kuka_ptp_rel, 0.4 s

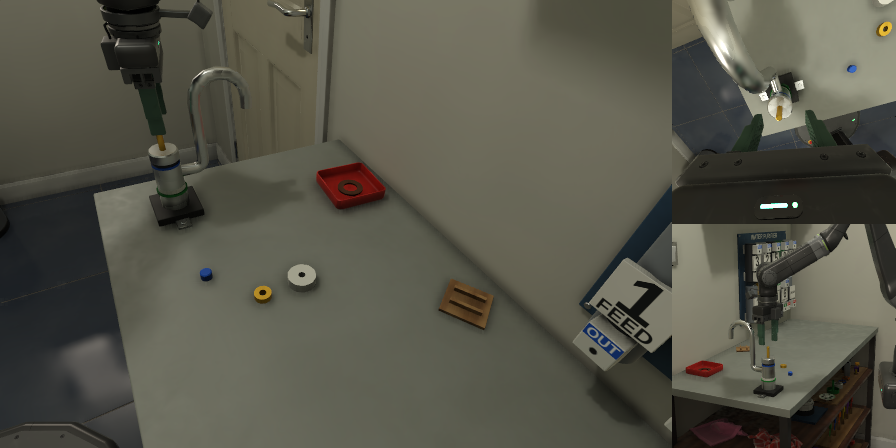R joints -13 35 84 0 60 43, 559 51 188, 1 0 -100, -49 -87 0, 58. Torso joints 452. Base. Camera 324 -521 481, 58 48 -66, 68 -73 7

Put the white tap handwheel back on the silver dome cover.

PTP_REL {A1 9.78, A2 0.76, A3 -3.12, A4 0.16, A5 2.26, A6 -12.38}
